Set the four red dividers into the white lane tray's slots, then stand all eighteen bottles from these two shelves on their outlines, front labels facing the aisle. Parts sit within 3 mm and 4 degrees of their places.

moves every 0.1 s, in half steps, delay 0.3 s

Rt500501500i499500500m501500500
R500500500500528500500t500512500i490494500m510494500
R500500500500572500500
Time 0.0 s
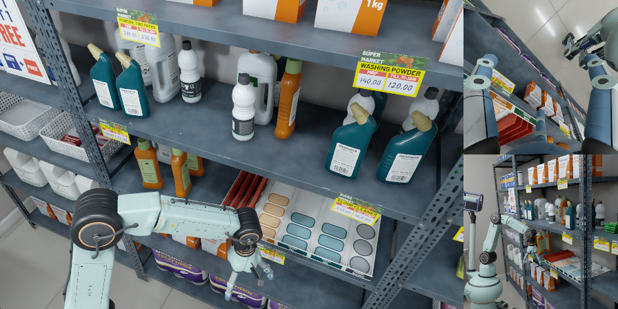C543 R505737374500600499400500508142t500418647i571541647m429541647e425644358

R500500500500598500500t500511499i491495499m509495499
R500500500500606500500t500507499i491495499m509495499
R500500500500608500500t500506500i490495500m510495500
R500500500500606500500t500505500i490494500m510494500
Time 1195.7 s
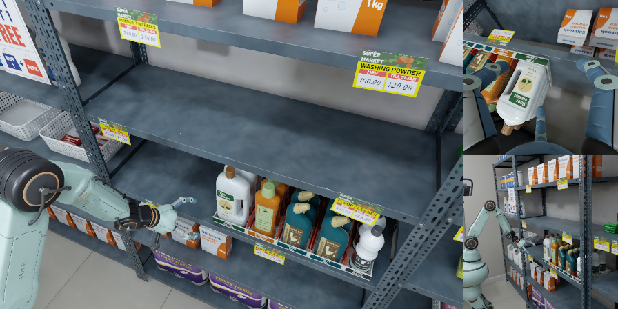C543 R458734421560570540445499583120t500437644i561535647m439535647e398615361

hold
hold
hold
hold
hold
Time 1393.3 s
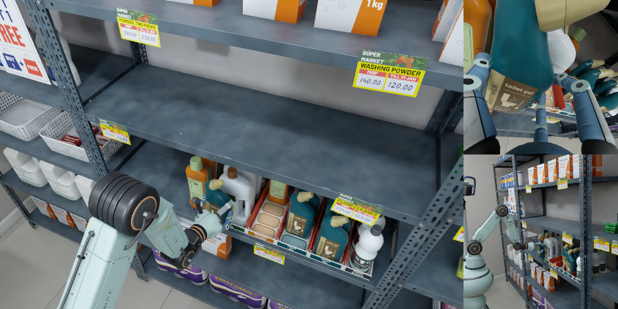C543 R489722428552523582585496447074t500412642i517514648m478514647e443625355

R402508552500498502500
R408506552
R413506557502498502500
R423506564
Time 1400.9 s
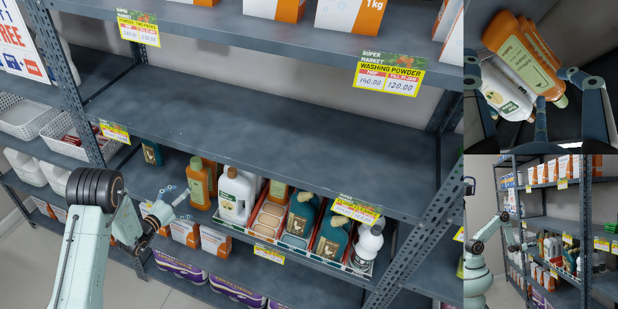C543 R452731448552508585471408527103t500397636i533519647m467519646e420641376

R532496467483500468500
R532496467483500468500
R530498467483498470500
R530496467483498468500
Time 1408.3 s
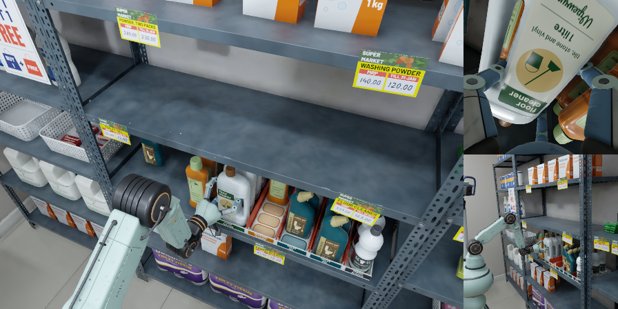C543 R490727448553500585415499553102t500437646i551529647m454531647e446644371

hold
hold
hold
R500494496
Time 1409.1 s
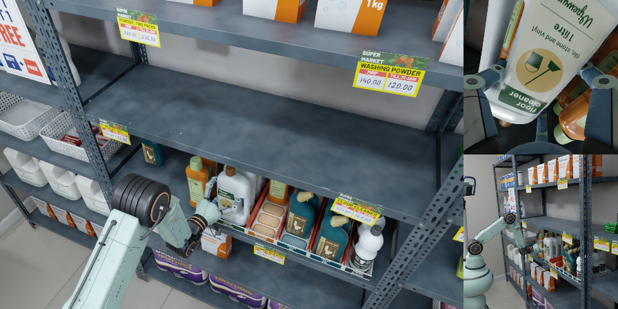C543 R490726448553500585415499553102t500437646i551529647m454531647e446644371

R494490497
R490482495
R485476492498502496500
R475470485
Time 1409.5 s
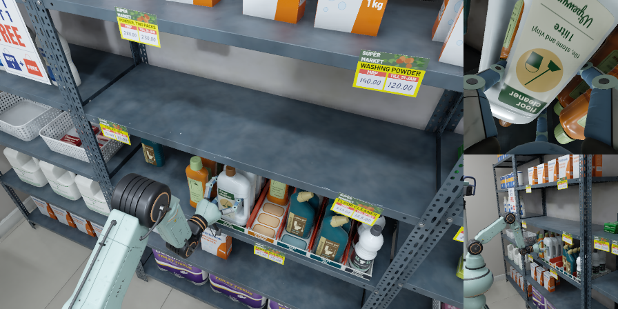C543 R490726448553500585415499553102t500437646i551529647m454531647e446643371

R464462476500502498500
R446456462500504500500
R435454451500506500500
R437454453500504498500
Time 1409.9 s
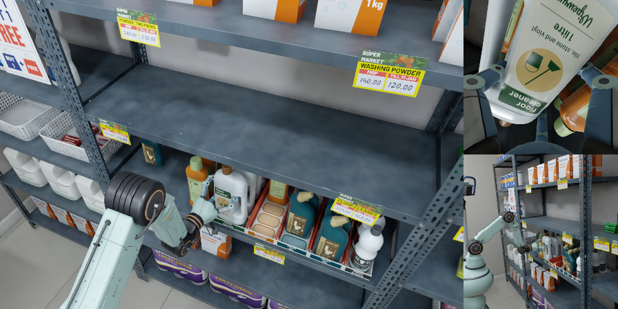C543 R487722446554500584416500554102t500437646i551529647m454531647e443639369

R446452462500504498500
R453440473500504498500
R456426481500504498500
R461418490
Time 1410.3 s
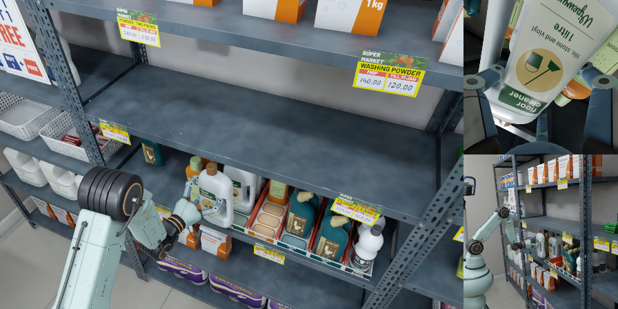C543 R474713437556500583417499556102t500437646i551529647m454531647e433629364

R466416494
R472414499
R475412503
R475408505
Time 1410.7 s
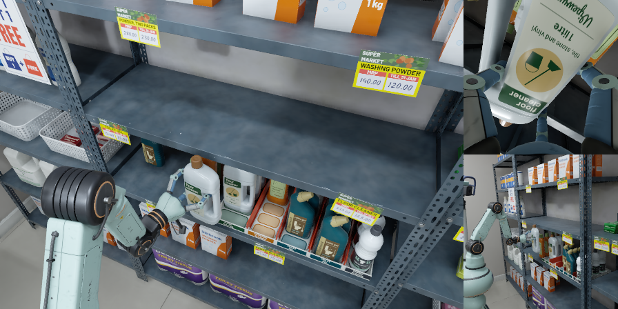C543 R464698432558500581419499558102t500437646i551528647m454531647e424617352

R477404504498498498500
R477398504498496498500
R477396504500496498500
R477394506500496498500
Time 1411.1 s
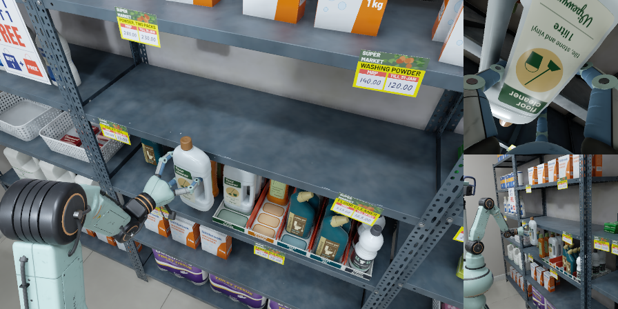C543 R459680433559500581419499559102t500437646i551529647m454531647e419607335

R479394508500496498500
R481398512500496498500
R484406518500494498500
R489418527
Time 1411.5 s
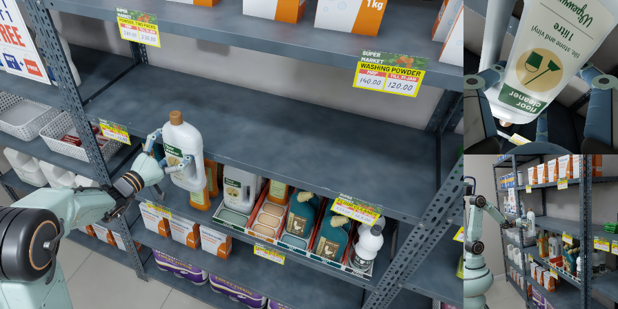C543 R454658434557500582418499557102t500437646i551528647m455531647e417602316

R494430536500496498500
R500450552500496498500
R509464569500494498500
R513476586500494498500
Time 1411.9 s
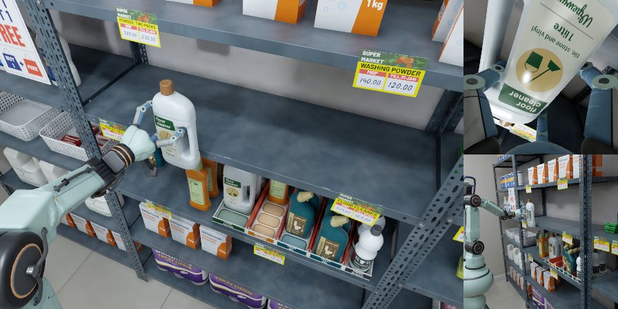C543 R450637438554499584416499554102t500437646i551528647m455531647e416600307

R514484590500496498500
R512494576500496498500
R508500553500496498500
R505508525
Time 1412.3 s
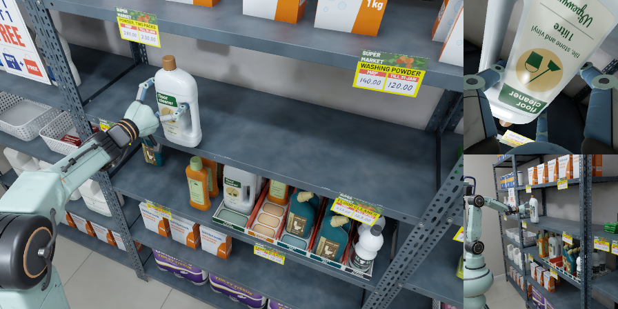C543 R452629453551499586414499551102t500437646i551528647m455531647e417602317

R503518506
R500520498
R500518498
R500510498
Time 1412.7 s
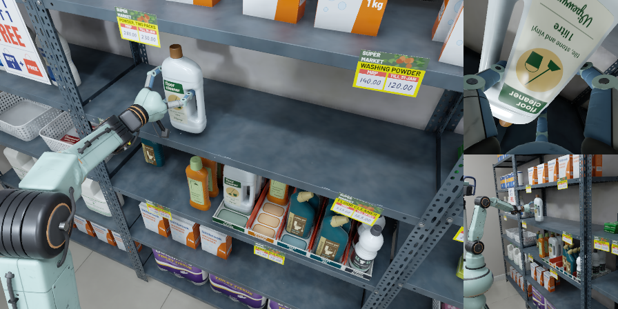C543 R454630466549500587413499549102t500437646i551528647m455531647e418605329

hold
hold
hold
hold
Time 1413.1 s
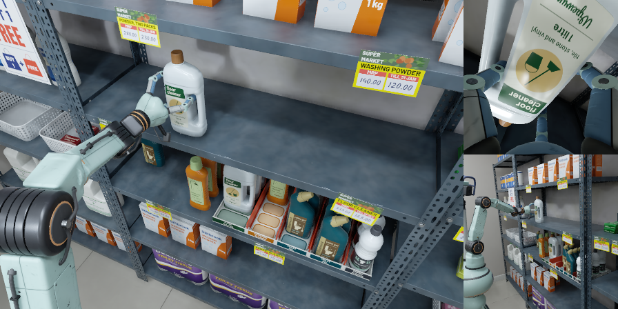C543 R454634466549499587413499549102t500437646i551529647m454531647e418606330

hold
hold
R498506502500500502500t500512501i498499500m502495500
Rt500501500i501500500m501500500
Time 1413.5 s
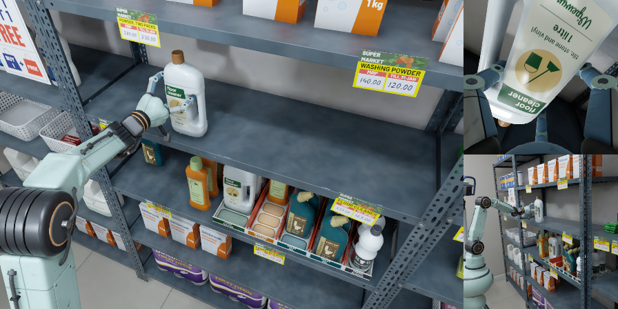C543 R454634466549499587413499549102t500436646i550528647m453530647e418606330

Rt500498500i502501500m498501500
Rt500496500i504500500m497502500
Rt500493500i510504500m488505500
R498502500500500500500t500493500i513506499m487505500
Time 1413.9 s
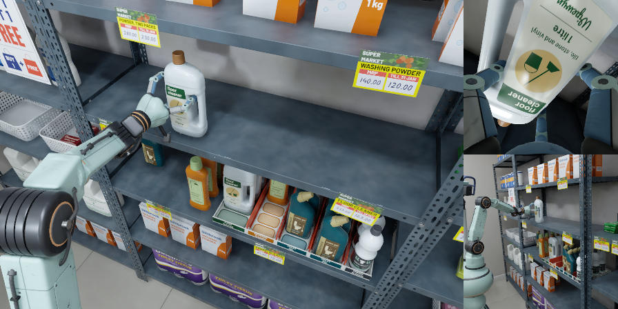C543 R454634466549499587413499549104t500435646i550530647m452531647e418606330

Ri508504499m490503500
Rt500499500
hold
Rt500501500i499500500
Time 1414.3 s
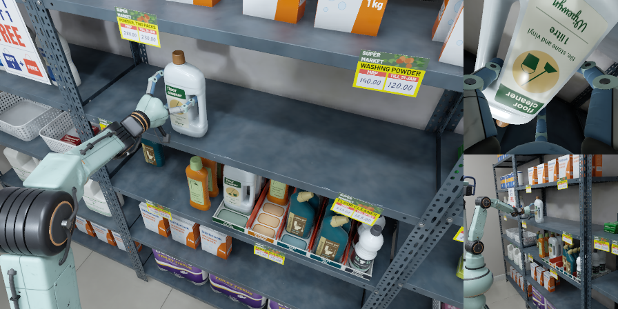C543 R454635466549500587413499549121t500428646i558533647m443535647e418606330

R500500500
R498500502t500501500
R496500504t500502500
R498500502
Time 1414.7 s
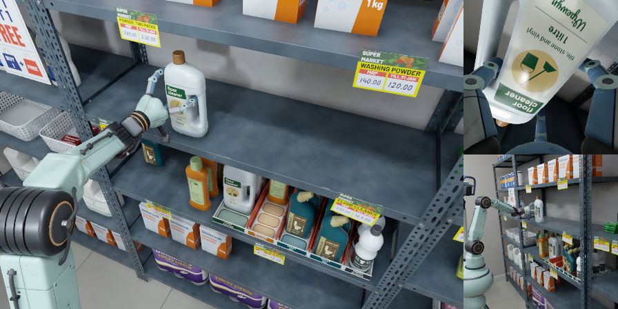C543 R454634466549499587413499549126t500428646i561535646m439536647e418606330

Rt500502501
hold
Rt500502501
hold
Rt500503500
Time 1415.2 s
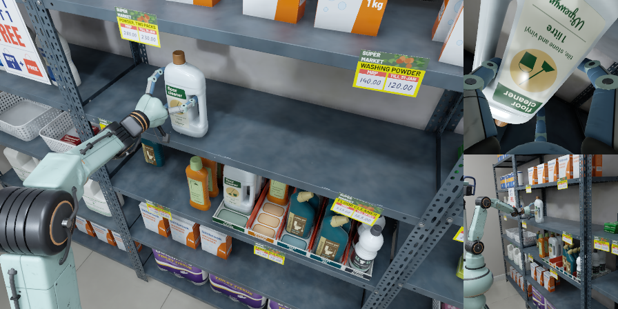C543 R453635466549499587413499549126t500428647i561535646m439536647e418606331

R500502502
hold
Rt500503501
R498500502
hold
Rt500504501
R500502502
R502502500
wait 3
R502500500
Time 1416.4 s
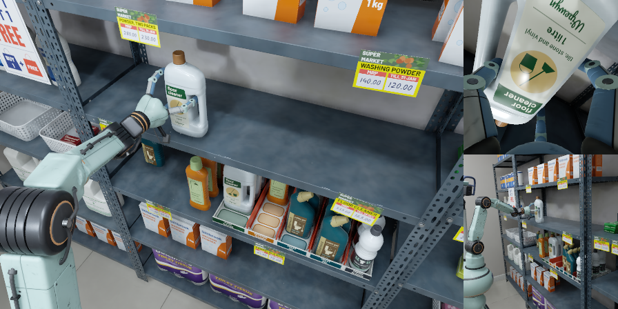C543 R454635466549499587413499549125t500430647i561535646m439536647e418606331

hold
R502500500
hold
Rt500501500
hold
Rt500500499
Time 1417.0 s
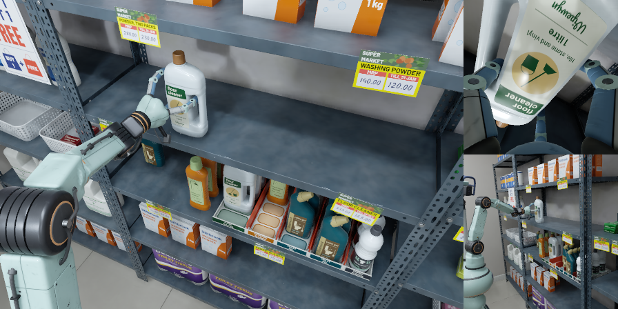C543 R454635466549499587413499549124t500431647i561535646m439536647e418606331

R500500500
R502500498t500499500
R500500496t500499500
R499500494
R497500492t500499500
R495500489
R497498492
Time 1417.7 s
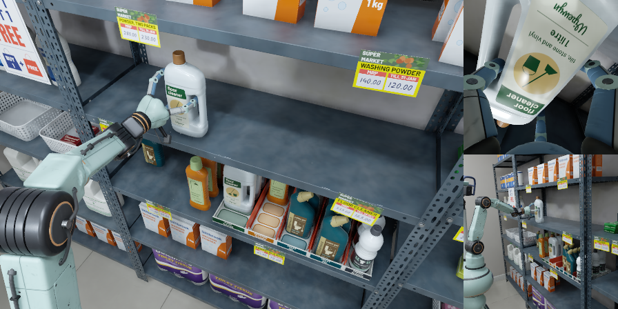C543 R454635466549499587413499549124t500430647i561535646m439536647e418606330

hold
hold
hold
R498500496
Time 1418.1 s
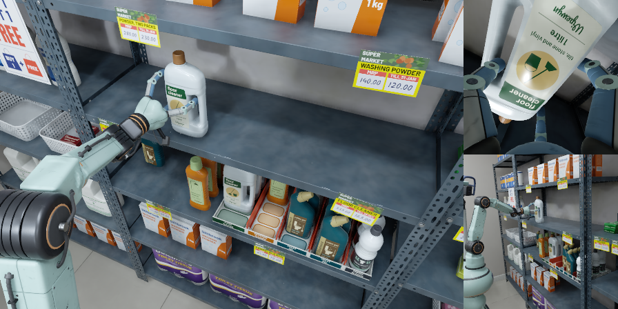C543 R454635464549499587413499549125t500430647i561535646m439536647e418605329

R495500489
R494500485
R494502485
R495500489
hold
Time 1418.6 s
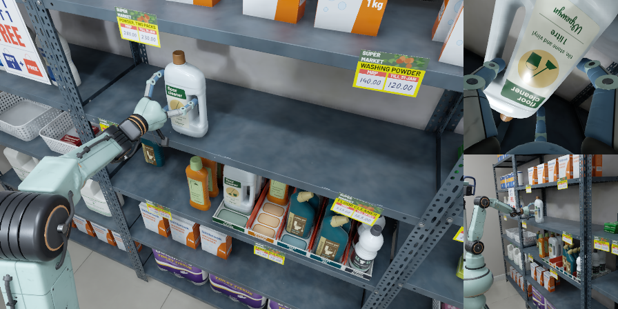C543 R453635462549499587413499549125t500430647i561535646m439536647e418605328

hold
hold
R497500492
R492500481
R485500472
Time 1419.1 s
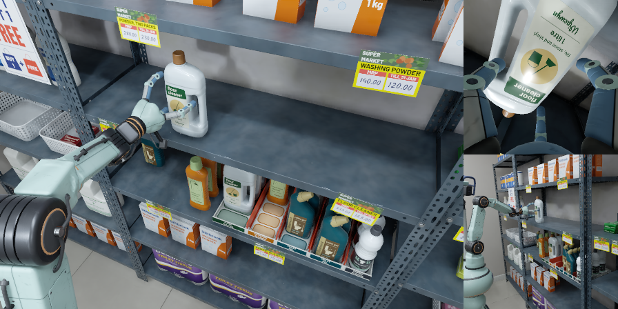C543 R452635461549499587413499549125t500430647i561535646m439536647e417604326

R483500472
R490500483
hold
hold
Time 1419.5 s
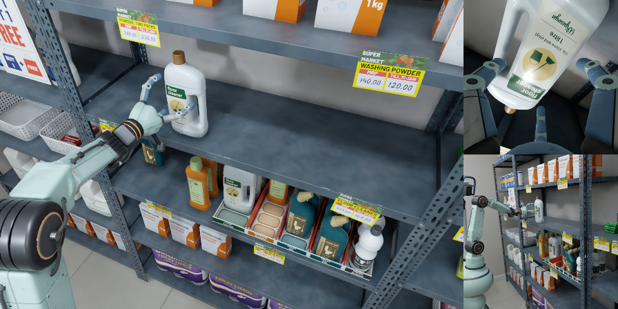C543 R450635457549499587413499549125t500430647i561535646m439536647e417603322

hold
hold
R509508487503500506500
R519518476506500515500
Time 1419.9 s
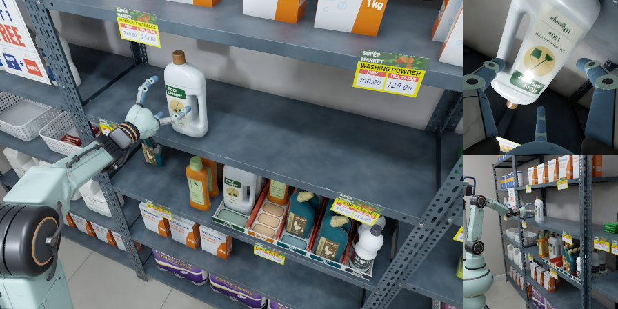C543 R449635455549499587413499549125t500430647i561535646m439536647e417603320

R530528465510500523500
R539534460513500528500
R545538459515500530500
R549540461515502532500
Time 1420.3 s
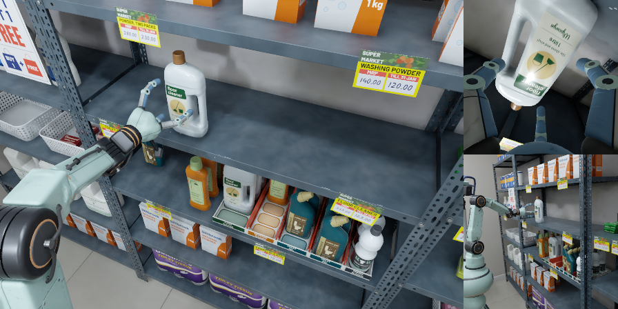C543 R451637452549500587413493549125t500430647i561535646m439536647e417602319

R551540461514502534500
R550538463514502534500
R548538463514502534500
R548540463514502534500
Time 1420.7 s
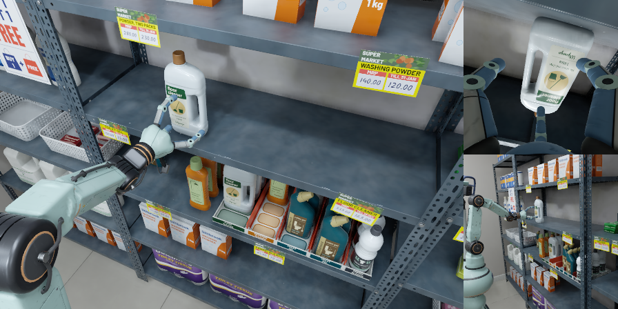C543 R459644444549501587416472547125t500430647i561535646m439536647e418602315

R548540463515502532500
R550540463515504532500
R550538463514504534500
R550540465514504534500
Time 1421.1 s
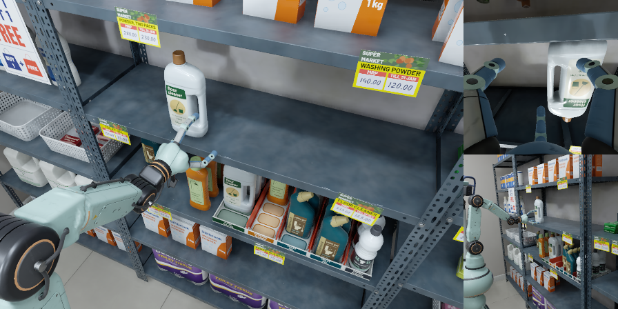C543 R471654435549505587429444543125t500430647i561535646m439536647e419601313

R552540465517504532500
R554542466517504532500
R554542468515504532500
R552542467515504532500
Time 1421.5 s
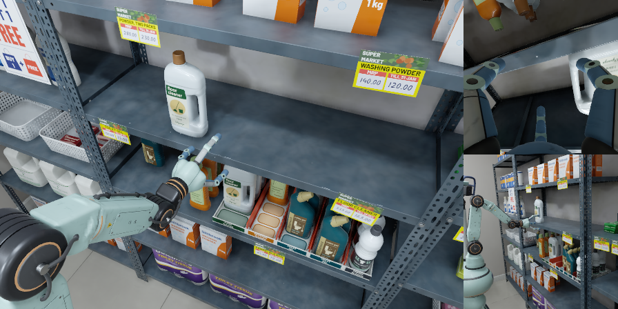C543 R482663427549507587447424536125t500430647i561535646m439536647e421602315

R552542467514504534500
R554542470514506534500
R554542470515506532500
R554544468517506532500
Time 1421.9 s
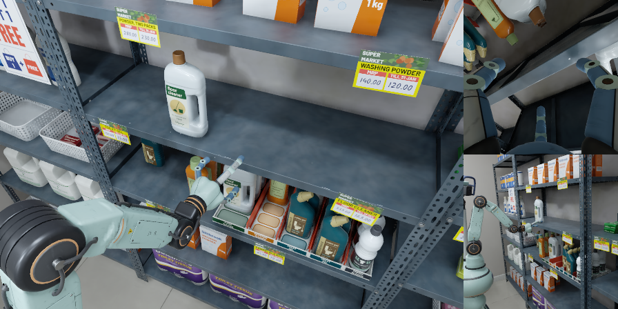C543 R494672419549509586468409527125t500430647i561535646m439536647e426603319

R556544468517506532500
R556544468515506532500
R554544468515506532500
R554542468515506532500
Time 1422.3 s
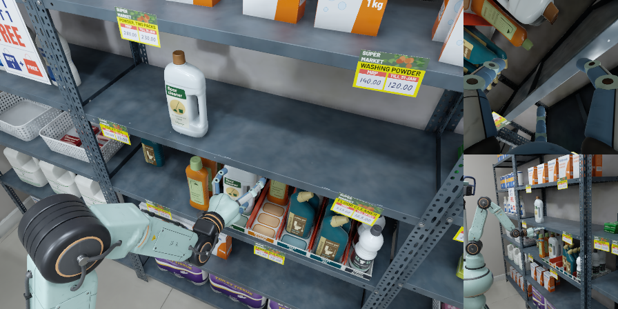C543 R505682412550511586493402517125t500430647i561535646m439536647e435606324

R554542470515506532500
R554544468517506532500
R556544468515506532500
R556544468515506532500
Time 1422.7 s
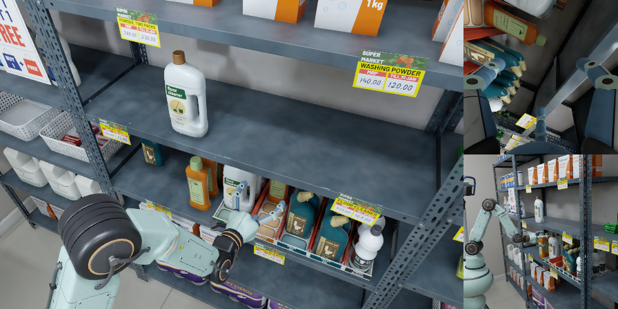C543 R518692405550514585518402505125t500430647i561535646m439536647e446611327

R554544468515508530500
R554544468515508530500
R556544468515508532500
R556544468515508532500
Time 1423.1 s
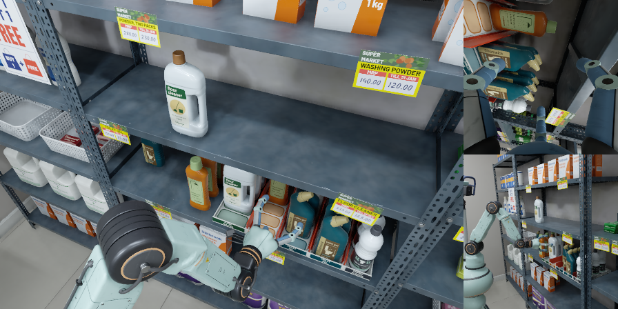C543 R530701398550516585542409493125t500430647i561535646m439536647e458617328

R556546468517508532500
R554544468517508530500
R554542468515508530500
R554542470515508530500
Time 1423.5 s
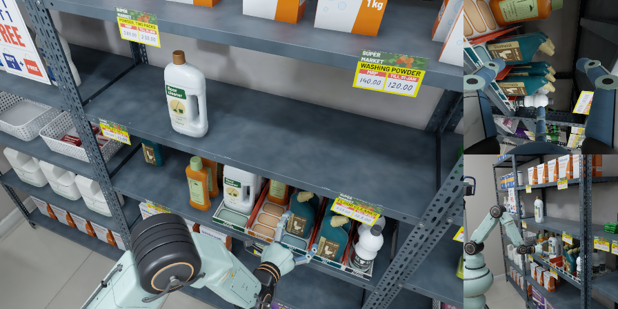C543 R542711391551519584561424480125t500430647i561535646m439536647e469624326

R551542471515508530500
R549540473515508532500
R547536475515510532500
R545534479515510530500
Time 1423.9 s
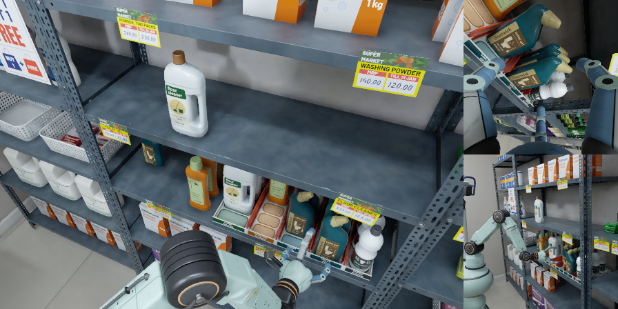C543 R554721384551521583576443468125t500430647i561535646m439536647e480633324

R540528486515510530500
R537524492515510530500
R532520500515508530500
R530516505515508528500
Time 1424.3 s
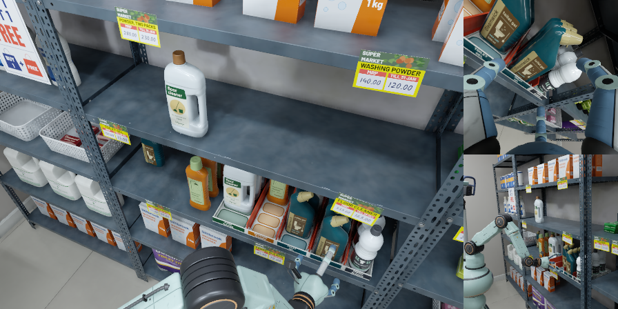C543 R564729379551523583583464458125t500430647i561535646m439536647e488641321

R521510508512506521500
R513506507507504513500
R506502505
R502500502500502502500
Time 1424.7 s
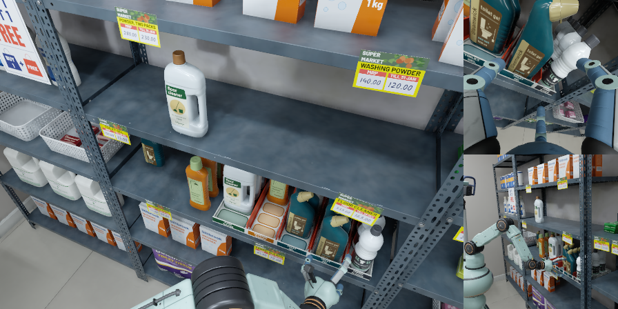C543 R573734378551525582586492449125t500430647i561535646m439536647e492647320

hold
hold
Rt500496501i491495500m508495500
Rt500489498i480488502m520488502
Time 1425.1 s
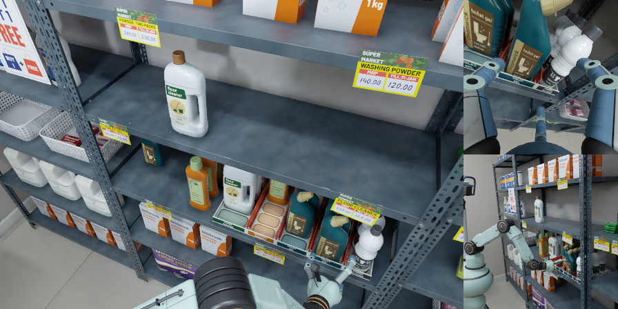C543 R574735379551526582585499447125t500430647i561535646m439536647e492648321

Rt500489498i480488502m520488502
Rt500489497i483490500m517490500
Rt500492497m510494498
Rt500493497
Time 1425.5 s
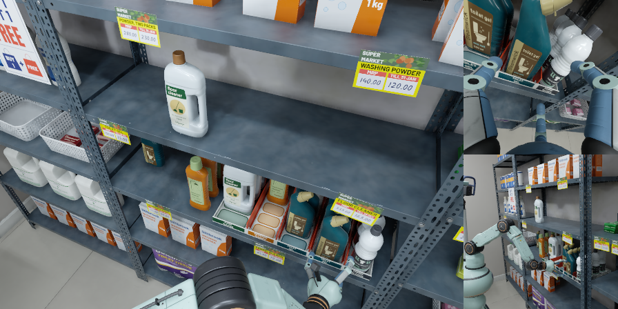C543 R574735379552527581585499447111t500423646i549528648m451529648e492648321

Rt500493498i498499499
hold
Rt500495499
Rt500493496
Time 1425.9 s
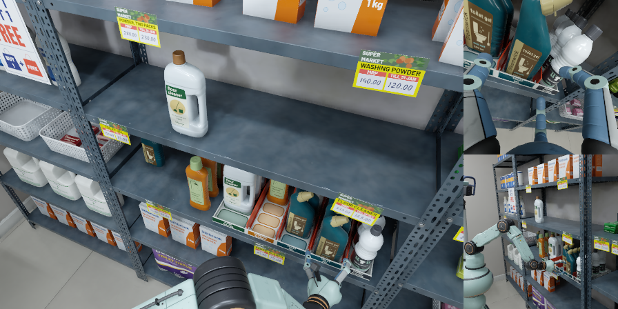C543 R574735379552526581585499447099t500412643i537521647m464521647e492648321

hold
hold
R508500517
R520500536
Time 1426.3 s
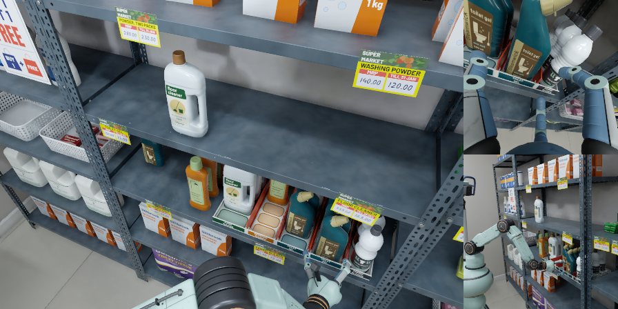C543 R574735379552526581585499447103t500404640i536521647m464521647e492648321

R527502549
R528502553t500500501
R527502551502500500500
R525500545
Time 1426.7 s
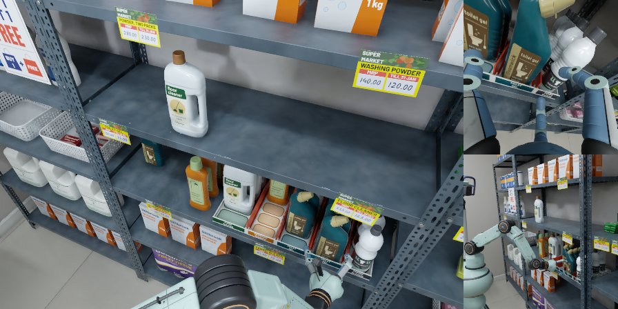C543 R577735384551526582585499447105t500402638i536521647m464521647e492650323

R526500541t500501500
R522502535t500501500
R517504528
R512506517
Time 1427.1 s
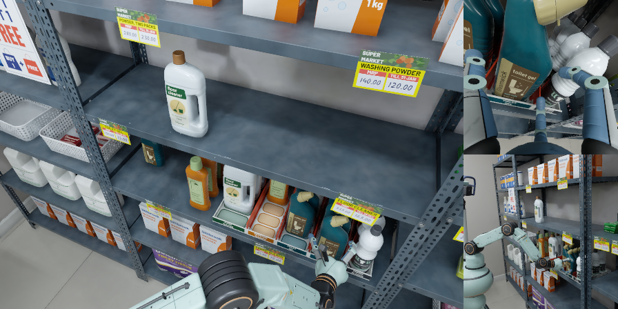C543 R584735395551526582585500447105t500402639i536521647m464521647e494656328

R507504509
hold
hold
hold
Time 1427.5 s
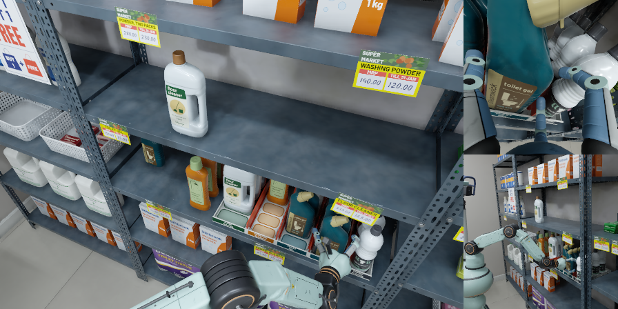C543 R587736400551526582585500447104t500403639i536521647m464521647e495660331

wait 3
R502500498
hold
R500500500t500499499
Rt500497499
Rt500498499i492495500m508495500
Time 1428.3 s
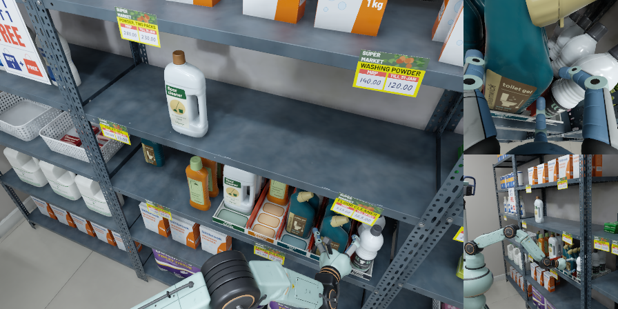C543 R587736400552526582585500447104t500402639i536521647m464521647e495661331

Ri489494501m511494501
Rt500503501i489494501m511494501
Ri488493500m512493500
Ri491495499m509495499
hold
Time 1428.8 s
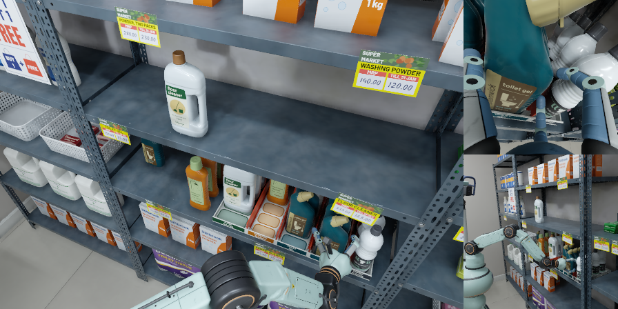C543 R587736400552526582585500447098t500400638i531517647m469518647e495661331

Rt500498499m508494498
Rt500501502i498499500m510492498
Rt500505504i497498499m511491496
Ri499499500m509491496
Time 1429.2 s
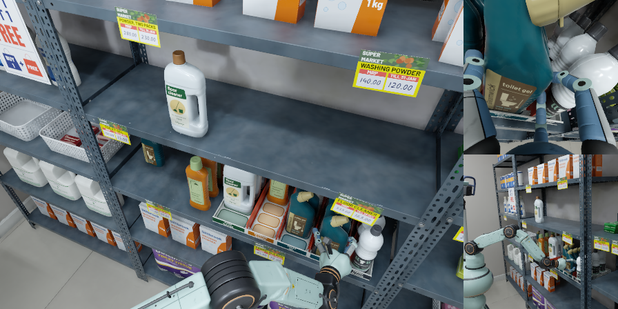C543 R587736400552526582585500447081t500402638i520512647m479513647e495661331

Rt500505503m506491495
Rt500499499m504490495
Rt500495497m500490495
Rt500506504m498490496
